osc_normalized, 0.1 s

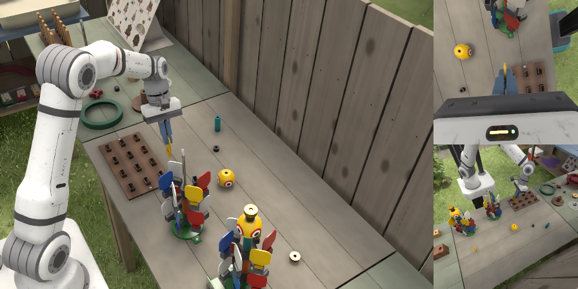R 503 235 1048, -4 -34 -94, -99 13 0, 2. Base. Camera 98 -665 1939, 40 61 -68, 84 -54 1

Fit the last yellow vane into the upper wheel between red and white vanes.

[0.011, -0.124, 0.061, -0.002, 0.001, -0.029, 1.00, 0.000, 0.000, 0.000]
